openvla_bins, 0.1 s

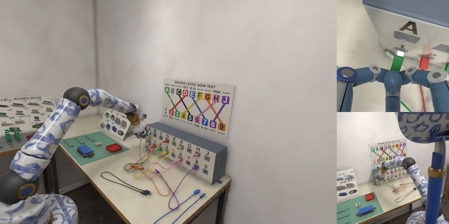R -166 169 1149, 19 72 66, 56 48 -68, 9, tips 0 -8 132, 4 7 131, 19 -11 104. Base. Camera 561, 6 -97 -24

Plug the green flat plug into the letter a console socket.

129 128 129 128 128 128 0 128 128 128 128 128 128 128 128 128 128 128 128
